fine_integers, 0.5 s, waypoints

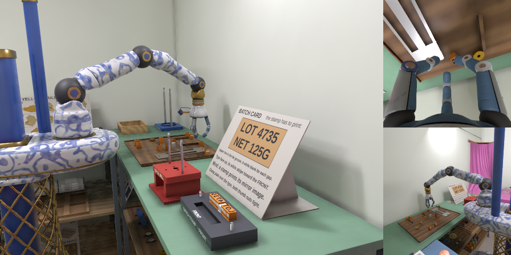R 640 178 83, -1 0 -100, 79 61 -1, 34, tips 0 -25 147, 22 13 146, -22 12 146. Base. Camera 99 -1331 422, 31 93 -18, 95 -32 -3
64024,17839,8346,-13813,-28160,103,3427,0,-2517,14691,2167,1252,14634,-2202,1227,14647,0,0,0

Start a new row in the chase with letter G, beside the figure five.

65776,20382,7692,-11843,-29158,32,3426,0,-2503,14613,2172,1264,14629,-2214,1226,14642,-3,14,0
